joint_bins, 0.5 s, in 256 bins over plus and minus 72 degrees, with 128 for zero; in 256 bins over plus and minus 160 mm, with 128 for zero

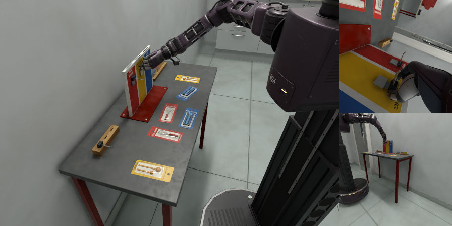R joints 89 84 -129 80 46 29 -37, 503 -489 985, 85 -34 -39, 37 93 -2, 11, tips 12 23 104, 12 56 105, 6 38 53, -8 36 47, -18 35 42. Torso joints 744. Base. Camera 454 470 1459, -6 -78 -62, -100 9 -1

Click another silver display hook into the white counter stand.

131 126 124 124 117 126 146 38 126 112 132 126 144 133 128 128 128 128 128 128 128 128 128 128 128 128 128
